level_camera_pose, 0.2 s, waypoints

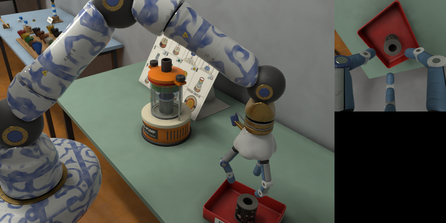R 196 526 536, 2 100 -1, 98 -2 -18, 63, tips 0 -40 146, 34 20 147, -34 20 147. Base. Camera 665, 0 53 85, 100 0 0
R549632384502600499598498482063t500500500i500500500m500500500 B500500500

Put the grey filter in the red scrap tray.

R540621384501600499598499482063i501500500
